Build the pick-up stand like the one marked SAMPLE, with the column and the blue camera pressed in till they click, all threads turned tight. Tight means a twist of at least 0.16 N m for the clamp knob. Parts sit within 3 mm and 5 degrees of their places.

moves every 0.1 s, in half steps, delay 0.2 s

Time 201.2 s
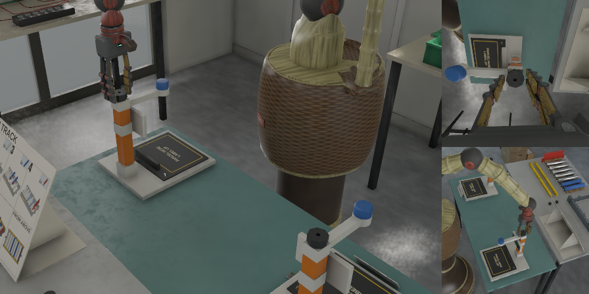C533 R427686606501600500449501414053e506549624

R503498503500378500500
R503498503500378500500
R503498503500378500500
R501496501500382500500
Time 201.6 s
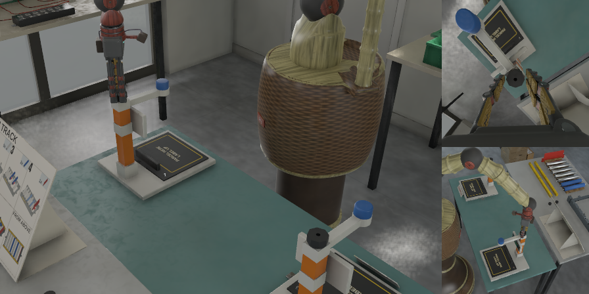C533 R427686606501600500530500405053e506549624

R501496501500396500500
R501496501500414500477
R501498501500448500500
hold
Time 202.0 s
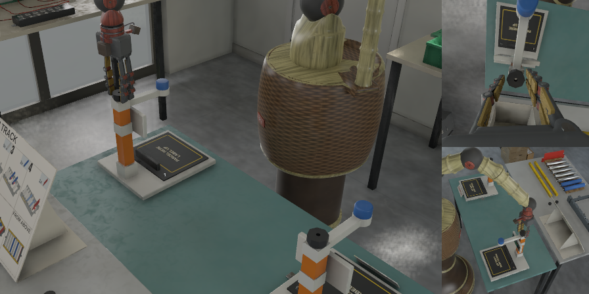C533 R427686606501600500588500453053e506549624

hold
R503496503
hold
hold
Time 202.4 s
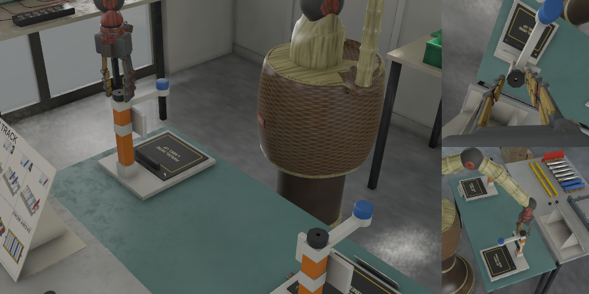C533 R427686606501600500594499467050e506549624

hold
hold
hold
R500496503499504501500
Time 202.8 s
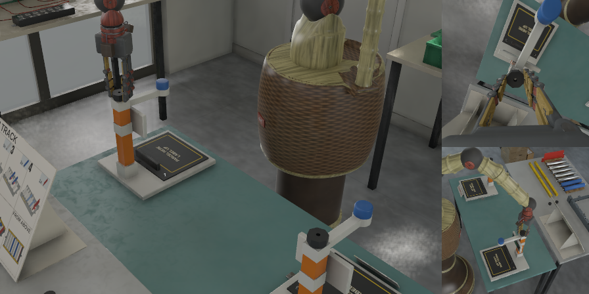C533 R427686606501600500594499467040e506549624

R500496503499530501500
R500496503499562501500
R500496503499594501500
R500496503499614501500
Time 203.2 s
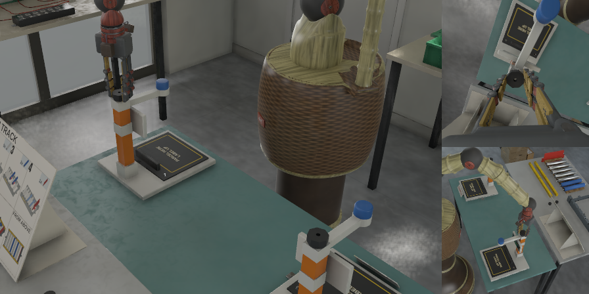C533 R427686606501600500589499455040e506549624

R500496503499624501500
R500496503500626500500
R500496503500624500500
R500496503499624501500
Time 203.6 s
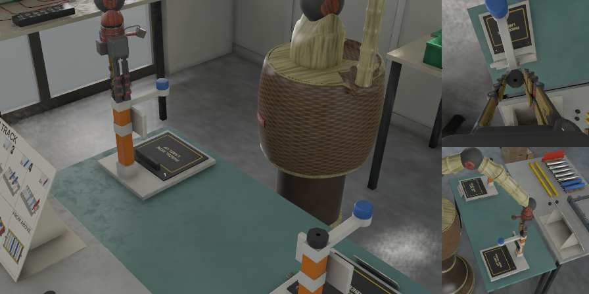C533 R427686606501600500533500405040e506549624

R500496503499624501500
R500496503500624500500
R500496503500624500500
R500496503500622500500
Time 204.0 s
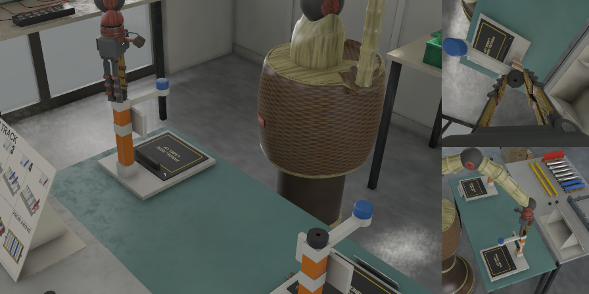C533 R427686606501600500450500414040e506549624

R500496503500608500500
R500496503500592500500
R500496503500576500500
R500496503500564500500
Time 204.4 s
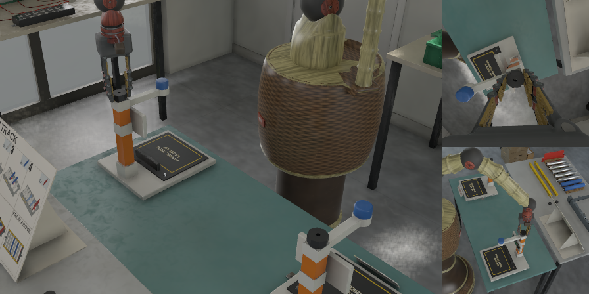C533 R427686606501600500403501475040e506549624

R500496503500554500500
R500496503500544500500
R500496503500528500500
hold
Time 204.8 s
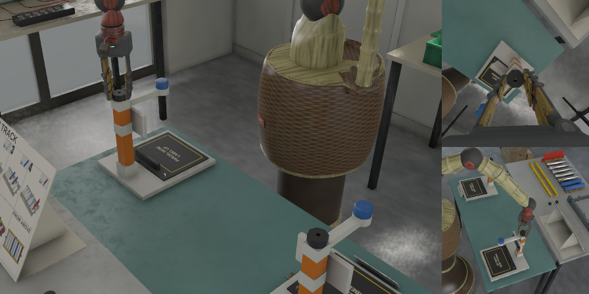C533 R427686606501600500401501516040e506549624

hold
hold
hold
R500496500500514500500
R500496500500520500500
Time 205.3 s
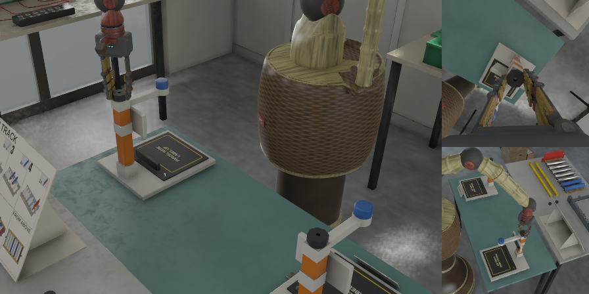C533 R427686606501600500402501522040e506549624

R499496501499518501500
R500496503499512501500
hold
hold
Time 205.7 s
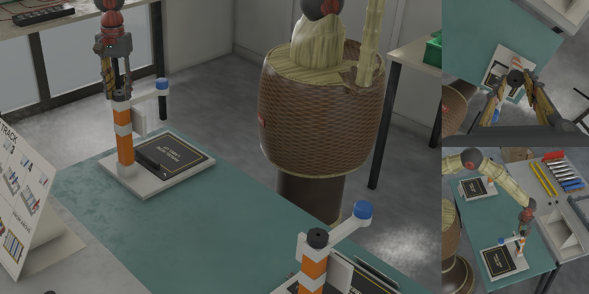C533 R427686606501600500404501529041e506549624

hold
R500496503501512501500
R500496503501520501500
hold
hold
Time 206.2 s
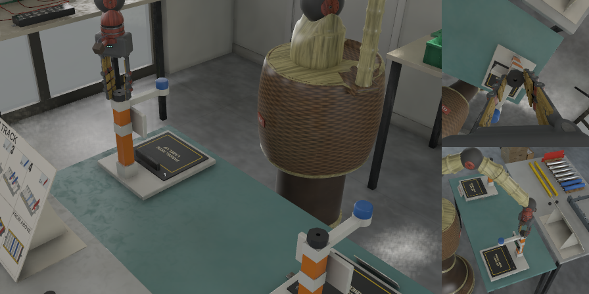C533 R427686606501600500406501534042e506549624

R500496503499506501500
R499496501
hold
hold
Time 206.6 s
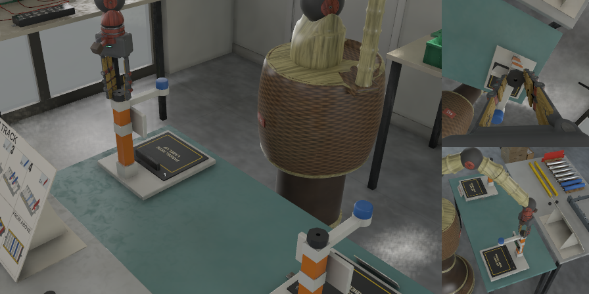C533 R427686606501600500407501538041e506549624

R499496501500508500500
R499496501500514500500
R499496501499514501500
hold
hold
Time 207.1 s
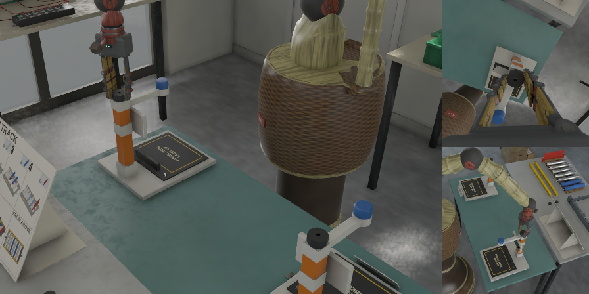C533 R427686606501600501409501542041e506549624

hold
hold
R499496501501510501500
R499496501501516501500
R499496501499516501500
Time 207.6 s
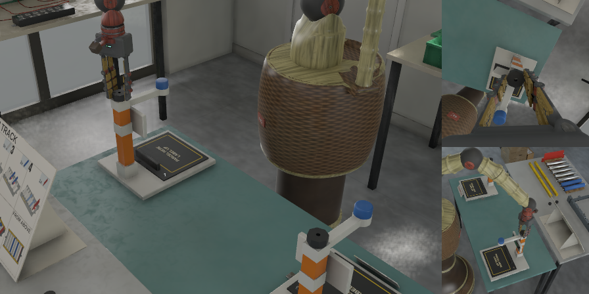C533 R428686606501600500410501544041e506549624

hold
hold
hold
hold
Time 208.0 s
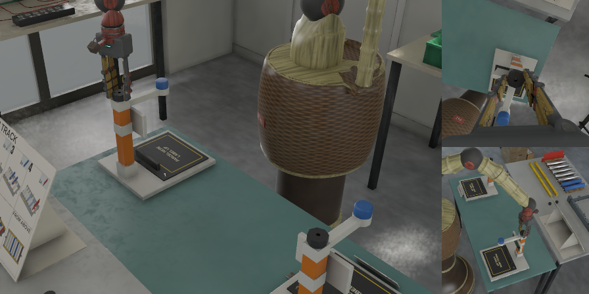C533 R427686606501600500413501550041e506549624

R499496501501510501500
R497496503501516501500
R498496504500516500500
R498496504
R498496504499504501500
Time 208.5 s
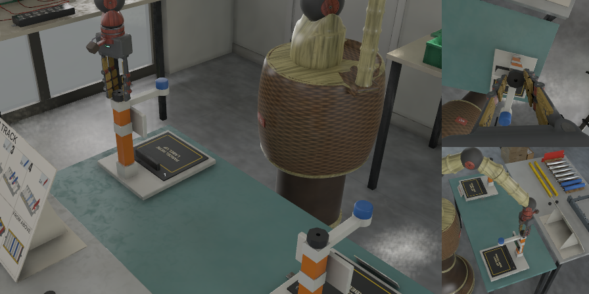C533 R427686606501600500416501555041e506549624

hold
hold
R498496504501510501500
R498496504501516501500
R498496504499514501500
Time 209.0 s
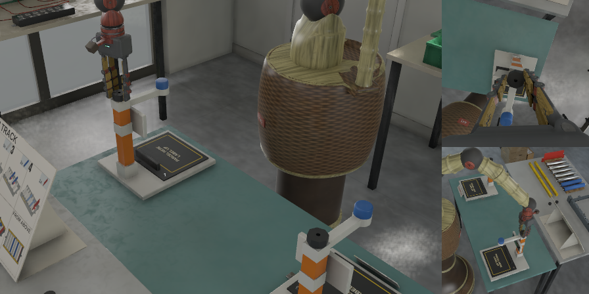C533 R427686606501600500417501556041e506549624

R500496506499508501500
hold
hold
hold
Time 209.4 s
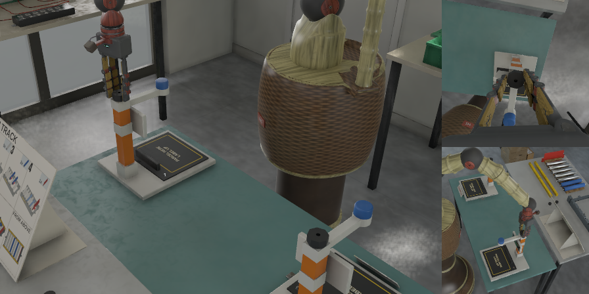C533 R427686606501600500421501561041e506549624

R500496506501502501514
hold
hold
hold
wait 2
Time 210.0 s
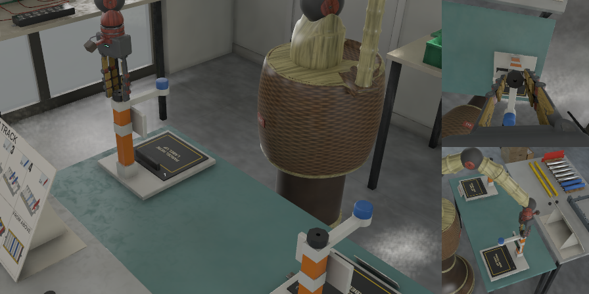C533 R427686606500600500421500562051e506549624

R504490499500500500540
R503478500500500500540
R501454501500500500538
R503430503
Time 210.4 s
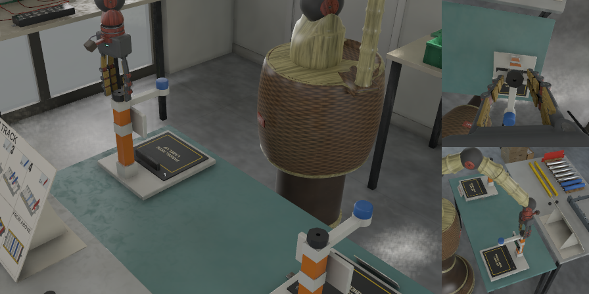C533 R427684606500600500422500562065e507548624

R501414501
R501416501
R501432501
R500452500
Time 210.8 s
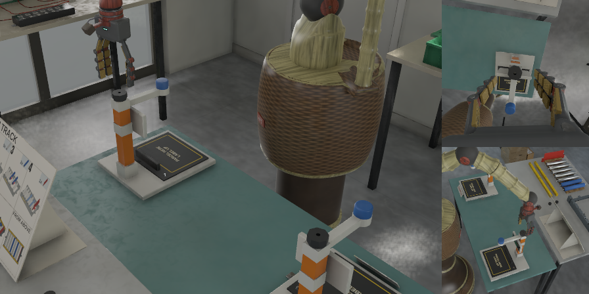C533 R427670606500600500422500562096e513542625

R500470500
R501486501
hold
hold
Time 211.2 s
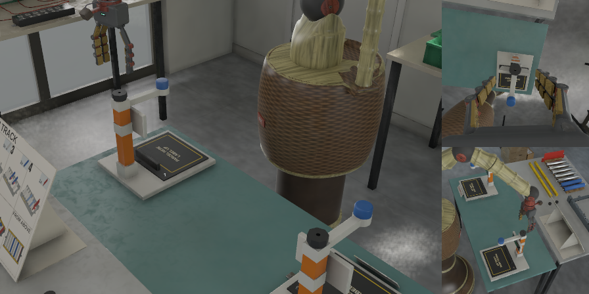C533 R427663605500600500421500562096e515540626

hold
hold
hold
hold
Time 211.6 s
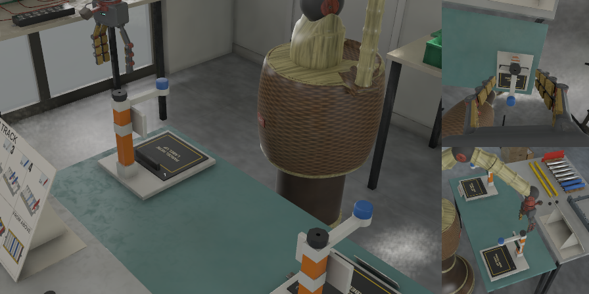C533 R427663606500600500421500562096e515540626

hold
hold
hold
